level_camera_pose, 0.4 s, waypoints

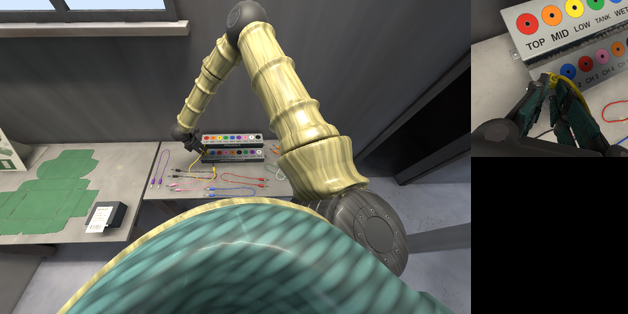R -201 745 582, 25 93 26, 78 -4 -62, 14. Base. Head -30 54. Camera 840, 0 81 58, 100 0 0
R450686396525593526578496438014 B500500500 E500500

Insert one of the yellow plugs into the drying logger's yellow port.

R450693396523594524578496438000 B501500499 E501499
